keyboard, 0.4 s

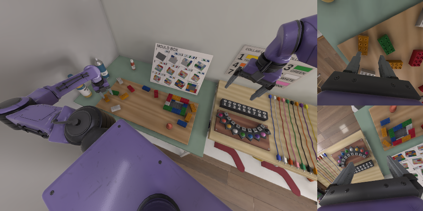R 344 349 283, 0 100 0, -79 0 62, 94. L -380 630 471, 0 100 0, 85 0 52, 52. Base. Head 38 59. Camera 704, 0 86 51, 100 0 0

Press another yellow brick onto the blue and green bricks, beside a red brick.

L> a14 f8 w1 q4
